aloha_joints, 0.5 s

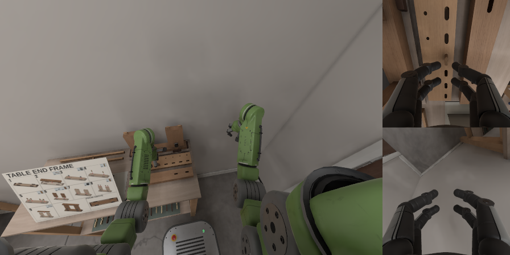R joints 19 -11 62 74 131 132 56, 530 -358 1068, 32 -12 -94, 55 83 8, 29, tips 18 -23 147, 18 22 146, -18 23 146, -18 -23 147. L joints -8 2 31 77 122 142 131, 502 149 933, 0 4 -100, -100 1 0, 20, tips 18 18 147, 18 -18 147, -18 -18 146, -18 18 147. Torso joints 821. Base. Camera 109 -15 1665, 65 -11 -75, -17 -98 0
[-0.134, 0.033, 0.533, 1.345, 2.135, 2.480, 2.282, 0.16, 0.018, 0.018, 0.147, 0.018, -0.018, 0.147, -0.018, -0.018, 0.146, -0.018, 0.018, 0.147, 0.340, -0.201, 1.075, 1.298, 2.294, 2.301, 0.984, 0.23, 0.018, -0.023, 0.147, 0.018, 0.022, 0.146, -0.018, 0.023, 0.146, -0.018, -0.023, 0.147, 0.821, 0.000, 0.000, 0.000]

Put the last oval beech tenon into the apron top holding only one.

[-0.133, 0.029, 0.526, 1.357, 2.146, 2.471, 2.301, 0.16, 0.018, 0.019, 0.146, 0.018, -0.018, 0.147, -0.018, -0.017, 0.146, -0.018, 0.018, 0.147, 0.340, -0.201, 1.075, 1.298, 2.295, 2.301, 0.984, 0.24, 0.019, -0.024, 0.146, 0.018, 0.022, 0.146, -0.018, 0.023, 0.146, -0.018, -0.023, 0.147, 0.821, 0.000, 0.000, 0.000]
